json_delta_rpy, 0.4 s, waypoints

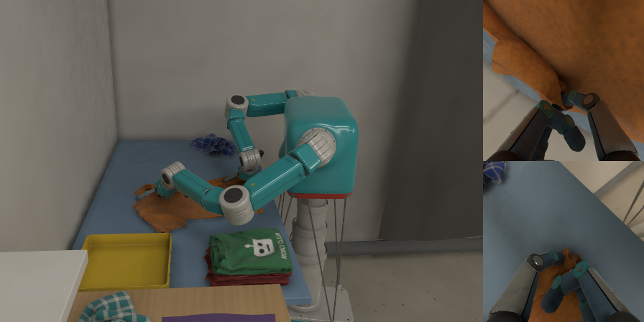R 277 -49 28, 7 -70 -71, -25 67 -69, 2, tips 0 -7 123, -17 0 79, 0 8 122, -98 0 106. L 593 141 32, 38 -63 -68, -44 52 -73, 1, tips 0 5 121, -17 0 79, 0 -9 123, -98 0 106. Base. Camera 205 1585 786, 6 -92 -38, -100 -8 4

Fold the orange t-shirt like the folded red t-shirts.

{"right": {"position": {"x": 0.0, "y": 3.5, "z": -0.5}, "rotation": {"roll": 1.0, "pitch": -0.3, "yaw": 0.0}, "grip": 0.00, "thumb": {"thumb_x": 0.0, "thumb_y": 7.6, "thumb_z": -4.6}, "index": {"index_x": -0.1, "index_y": 0.0, "index_z": 0.6}, "middle": {"middle_x": 0.0, "middle_y": -7.5, "middle_z": -2.8}, "ring": {"ring_x": 0.3, "ring_y": 0.0, "ring_z": -0.1}}, "left": {"position": {"x": -0.7, "y": 0.6, "z": -2.2}, "rotation": {"roll": -0.3, "pitch": 0.1, "yaw": 0.0}, "grip": 0.00, "thumb": {"thumb_x": 0.0, "thumb_y": -5.0, "thumb_z": -2.9}, "index": {"index_x": -0.2, "index_y": 0.0, "index_z": 0.1}, "middle": {"middle_x": 0.0, "middle_y": 7.6, "middle_z": -3.8}, "ring": {"ring_x": -0.2, "ring_y": 0.0, "ring_z": -0.2}}, "base": {"forward": 0.1, "left": 0.0, "turn_left": 0.0}}
